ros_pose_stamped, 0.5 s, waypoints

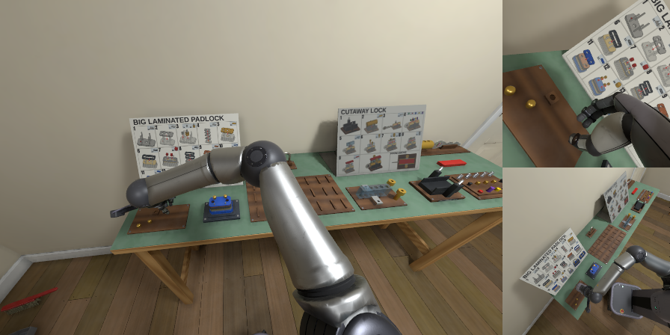R 583 6 59, -1 0 -100, 95 -30 -1, 18, tips 13 24 105, 20 55 105, 5 55 105, -8 34 55. Base. Head -32 40. Camera 123 -46 542, 65 -41 -64, -53 -85 0
pose: {position: {x: 0.5825, y: 0.0065, z: 0.0593}, orientation: {x: -0.808, y: -0.590, z: 0.005, w: 0.001}}
gripper: {position: 0.0183}
thumb: {thumb_x: 0.0125, thumb_y: 0.0240, thumb_z: 0.1047}
index: {index_x: 0.0196, index_y: 0.0548, index_z: 0.1050}
middle: {middle_x: 0.0049, middle_y: 0.0551, middle_z: 0.1051}
ring: {ring_x: -0.0081, ring_y: 0.0342, ring_z: 0.0551}
base: {forward: 0.0000, left: 0.0000, turn_left: 0.000}
head: {pan: -0.559, tilt: 0.697}

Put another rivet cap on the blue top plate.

pose: {position: {x: 0.6002, y: 0.0768, z: 0.0418}, orientation: {x: -0.797, y: -0.603, z: 0.001, w: 0.001}}
gripper: {position: 0.0187}
thumb: {thumb_x: 0.0128, thumb_y: 0.0239, thumb_z: 0.1048}
index: {index_x: 0.0193, index_y: 0.0551, index_z: 0.1050}
middle: {middle_x: 0.0054, middle_y: 0.0551, middle_z: 0.1051}
ring: {ring_x: -0.0090, ring_y: 0.0341, ring_z: 0.0552}
base: {forward: -0.0001, left: -0.0001, turn_left: 0.000}
head: {pan: -0.556, tilt: 0.697}
